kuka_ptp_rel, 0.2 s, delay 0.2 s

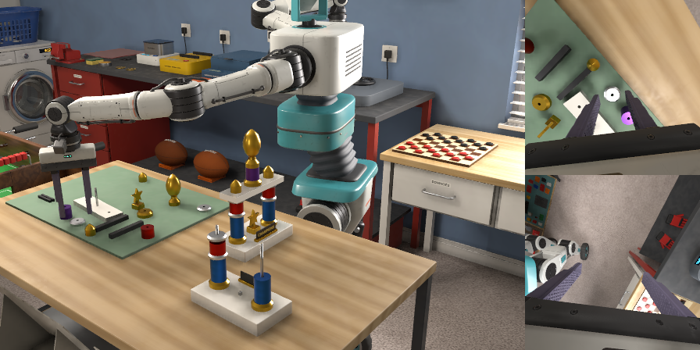R joints 105 6 68 127 65 97 43, 138 -507 1094, 0 0 -100, 0 -100 0, 128. L joints 78 67 -83 54 -91 85 -62, 475 605 907, 0 0 -100, 75 66 0, 53. Torso joints 396. Base. Camera -508 1646 1506, 38 -85 -35, -92 -40 -1

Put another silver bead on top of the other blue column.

R: PTP_REL {A1 -0.01, A2 0.04, A3 0.05, A4 -0.02, A5 0.04, A6 -0.01, A7 0.00}
L: PTP_REL {A1 -1.82, A2 -0.37, A3 -0.18, A4 -0.45, A5 0.48, A6 -1.95, A7 -0.14}
